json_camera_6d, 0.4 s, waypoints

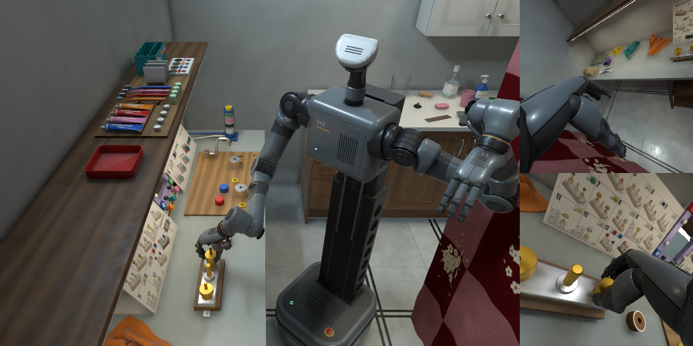R -178 301 1399, 0 81 59, -95 -18 24, 35, tips 23 23 123, 26 71 124, 6 77 125, -14 43 56. L 484 64 945, 0 80 60, 69 -43 58, 96, tips 17 13 122, 29 -106 123, 6 -107 125, -18 -107 121. Base. Camera 1158, 0 -80 -60
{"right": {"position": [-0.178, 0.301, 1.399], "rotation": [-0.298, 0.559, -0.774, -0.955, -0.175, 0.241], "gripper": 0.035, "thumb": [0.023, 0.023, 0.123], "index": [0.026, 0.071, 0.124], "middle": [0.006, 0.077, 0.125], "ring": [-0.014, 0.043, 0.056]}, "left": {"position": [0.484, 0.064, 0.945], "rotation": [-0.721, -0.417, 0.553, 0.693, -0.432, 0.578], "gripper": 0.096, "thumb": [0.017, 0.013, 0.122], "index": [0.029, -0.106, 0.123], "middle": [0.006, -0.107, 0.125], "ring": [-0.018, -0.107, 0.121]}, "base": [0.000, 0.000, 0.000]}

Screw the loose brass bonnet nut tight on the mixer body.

{"right": {"position": [-0.176, 0.298, 1.403], "rotation": [-0.303, 0.562, -0.770, -0.953, -0.176, 0.246], "gripper": 0.045, "thumb": [0.022, 0.015, 0.124], "index": [0.026, 0.077, 0.125], "middle": [0.006, 0.082, 0.125], "ring": [-0.014, 0.042, 0.058]}, "left": {"position": [0.485, 0.061, 0.947], "rotation": [-0.721, -0.416, 0.554, 0.693, -0.430, 0.579], "gripper": 0.096, "thumb": [0.017, 0.013, 0.122], "index": [0.029, -0.106, 0.123], "middle": [0.006, -0.107, 0.125], "ring": [-0.018, -0.107, 0.121]}, "base": [0.000, 0.000, -0.002]}
